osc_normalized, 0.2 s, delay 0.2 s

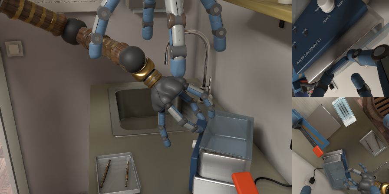R 596 -323 510, 0 0 -100, 0 100 0, 195, tips 0 -110 179, 109 0 179, 0 109 179, -109 0 179. L 791 -43 185, 66 -39 -64, 50 87 0, 45, tips 0 30 179, 138 0 162, -2 -34 181, -45 0 179. Camera 473 -830 649, 17 89 -41, 98 -19 0

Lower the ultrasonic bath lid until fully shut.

[0.000, 0.001, 0.000, 0.000, 0.000, 0.000, -1.00, 0.000, 0.000, 0.000, 0.000, 0.000, 0.000, 0.000, 0.000, 0.000, 0.000, 0.000, 0.000, -0.003, -0.003, -0.014, 0.000, 0.000, 0.000, 0.69, 0.000, 0.000, 0.000, 0.000, 0.000, 0.000, 0.000, 0.000, 0.000, 0.000, 0.000, 0.000]
